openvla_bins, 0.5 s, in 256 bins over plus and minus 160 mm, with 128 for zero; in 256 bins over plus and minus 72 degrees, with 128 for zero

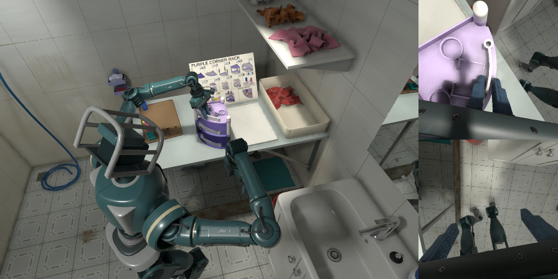R 113 170 1106, 6 67 74, 51 61 -60, 110. L -12 -128 1384, 34 77 54, -57 62 -53, 14. Base. Camera 1165, -6 -67 -74

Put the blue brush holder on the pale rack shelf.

128 128 128 128 128 128 255 82 83 127 126 115 112 107 128 128 128
